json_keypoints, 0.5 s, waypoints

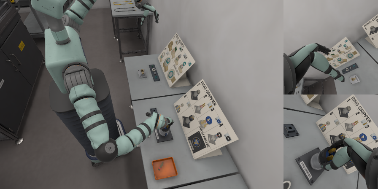R 406 -416 111, -1 2 -100, 99 11 0, 51, tips 12 7 105, 18 70 105, 4 72 105. L 477 38 544, 0 0 -100, -100 0 0, 81, tips 13 10 103, 18 -89 104, 3 -90 105. Base. Camera 88 -750 960, 26 57 -78, 92 -39 2
{"right": {"points": [406.8, -419.2, 231.3, 370.9, -420.3, 111.4, 441.3, -412.5, 111.2], "thumb": [11.6, 7.5, 104.6], "index": [18.1, 70.2, 105.5], "middle": [3.6, 71.7, 105.1]}, "left": {"points": [477.0, 37.9, 664.2, 426.5, 38.1, 544.3, 527.1, 38.2, 544.1], "thumb": [12.7, 10.3, 103.3], "index": [17.8, -89.0, 104.3], "middle": [3.4, -89.5, 105.2]}, "base": [0.0, 0.0, 0.000]}

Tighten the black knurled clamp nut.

{"right": {"points": [407.4, -421.3, 231.7, 392.6, -395.4, 112.1, 423.4, -442.3, 111.3], "thumb": [12.8, 21.1, 103.8], "index": [17.1, 59.0, 104.5], "middle": [4.0, 64.1, 104.2]}, "left": {"points": [475.9, 38.7, 664.9, 425.5, 38.9, 545.0, 526.1, 39.0, 544.9]}}
